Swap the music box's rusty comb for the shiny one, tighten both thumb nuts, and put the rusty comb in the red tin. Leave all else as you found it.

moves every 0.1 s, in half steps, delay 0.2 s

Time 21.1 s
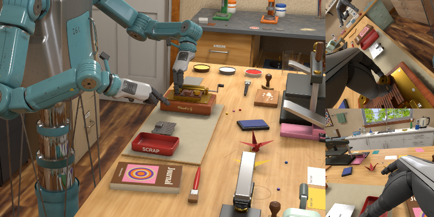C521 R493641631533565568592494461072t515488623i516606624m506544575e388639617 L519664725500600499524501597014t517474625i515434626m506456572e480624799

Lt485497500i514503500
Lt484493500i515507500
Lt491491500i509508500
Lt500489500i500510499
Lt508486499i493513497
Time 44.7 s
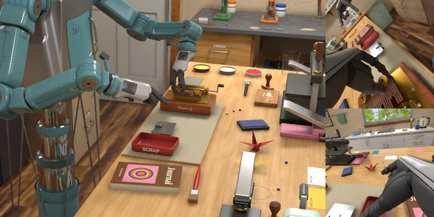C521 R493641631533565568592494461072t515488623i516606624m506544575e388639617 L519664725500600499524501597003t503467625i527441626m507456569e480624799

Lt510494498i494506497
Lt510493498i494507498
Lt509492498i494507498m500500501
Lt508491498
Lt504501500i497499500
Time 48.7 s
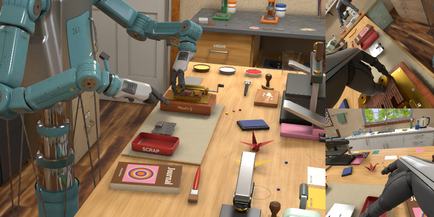C521 R493641631533565568592494461072t515488623i516606624m506544575e388639617 L519664725500600500524501597005t504468625i526440626m507456570e480624799

Lt510493498i494507498
Lt509492498i495508498
Lt508491498
Lt503501500i498499500
Lt501504499i499496499
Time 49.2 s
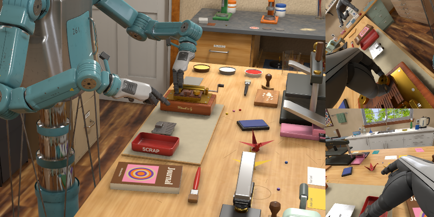C521 R493641631533565568592494461072t515488623i516606624m506544575e388639617 L519664725500600499524501597010t514471625i516436626m507456570e480624799

Lt500505499i500496499
Lt497503500i504497500
Lt491500500i510500500
Lt486495500i514505500
Lt486493500i512507500
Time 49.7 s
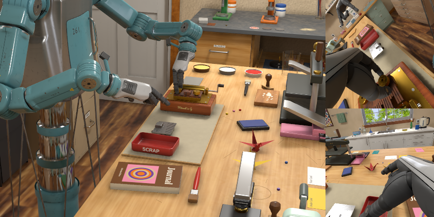C521 R493641631533565568592494461072t515488623i516606624m506544575e388639617 L519664725500600500524501597017t511476625i520432626m507456570e480624799

Lt493492500i505507500
Lt502491499i499508499
Lt508489499i495510498
Lt509493499i495508498
hold
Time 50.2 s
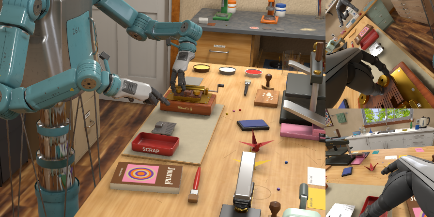C521 R493641631533565568592494461072t515488623i516606624m506544575e388639617 L519664725500600500524501597002t501466624i529442625m507456570e480624799

Lt508495500i495506498
Lt509495499i495505498
Lt510495499i494505498
Lt510494498i493506497
Lt510493498i494506497
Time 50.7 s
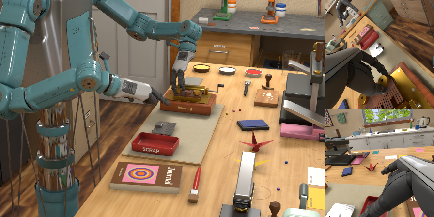C521 R493641631533565568592494461072t515488623i516606624m506544575e388639617 L519664725500600499524501597006t506469625i525439626m507456570e480624799

Lt509492497i494507497
Lt508491497
Lt504501500i497500500
Lt502503500i498498500
Lt501505500i499496500
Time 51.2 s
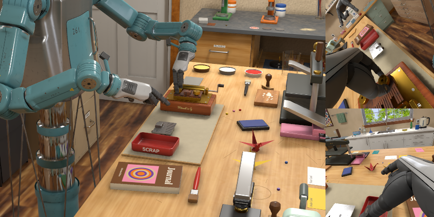C521 R494641631533565568592494461072t515488623i516606624m506544575e388639617 L519664725500600499524501597011t514472624i516436626m507456570e480624799

Lt499503500i502496500
Lt493501500i508499500
Lt487497500i512503500
Lt485493500i513507500
Lt490492500i508507500
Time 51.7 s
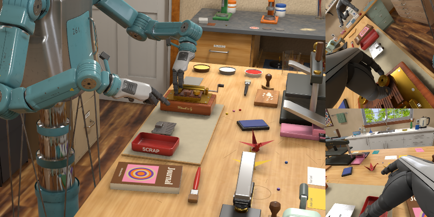C521 R493641631533565568592494461072t515488623i516606624m506544575e388639617 L519664725500600500524501597016t508475625i523433626m507456570e480624799

Lt499491499i502508499
Lt506490499i496509498
Lt508490499i494510498
Lt508495500i496507498
Li496506498
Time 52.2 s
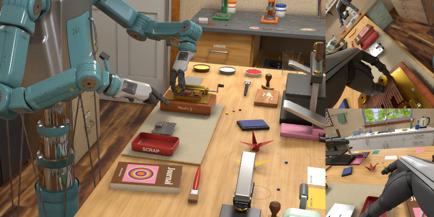C521 R493641631533565568592494461072t515488623i516606624m506544575e388639617 L519664725500600500524501597002t502466625i528441626m507456570e480624799

Lt508495499i495505497
Lt509495498i494505497
Lt510495498i493505497
Lt511494498i494506498
Lt511493498i494507498
Lt510492498i495508498
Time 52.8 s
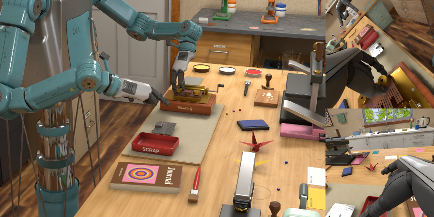C521 R493641631533565568592494461072t515488623i516606624m506544575e388639617 L519664725500600500524501597008t506469624i522437626m507456570e480624799

Lt508491498
Lt503502500i498499500
Lt501505500i499496500
Li500496500
Lt495503500i505498500
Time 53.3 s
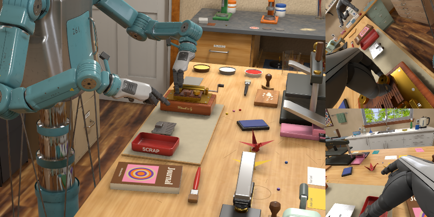C521 R494641631533565568592494461072t515488623i516606624m506544575e388639617 L519664725500600499524501597012t515472625i515435626m507456570e480624799

Lt489499500i511501500
Lt485494500i514505500
Lt487492499i511507499
Lt495492499i504508499
Lt503491499i498509498
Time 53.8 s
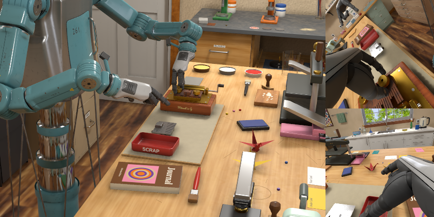C521 R493641631533565568592494461072t515488623i516606624m506544575e388639617 L519664725500600500524501597012t502473625i528435626m507456570e480624799

Lt508490499i495510498
Lt508493500i495507498
hold
Lt508495499i495506498
Lt509495499i495505498
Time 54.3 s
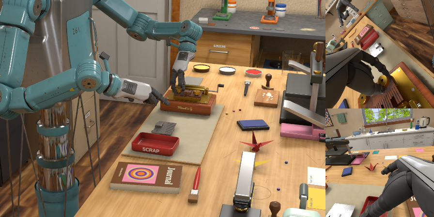C521 R493641631533565568592494461072t515488623i516606624m506544575e388639617 L519664725500600499524501597002t502466624i528441625m507456570e480624799

Lt510495499i494505498
Lt511495498i493506497
Lt511494498i493507497
Lt511492497i495508497
Lt509491498i497508498
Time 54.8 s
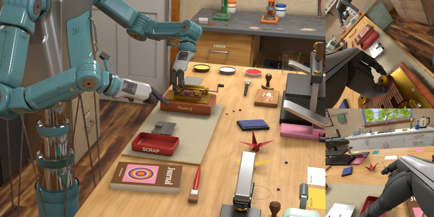C521 R493641631533565568592494461072t515488623i516606624m506544575e388639617 L519664725500600499524501597009t509471624i520437626m507456570e480624799

Lt503500500i497499500
Lt501503500i498497500
Lt501505500i499496500
Lt498503500i503497500
Lt492501500i509500500
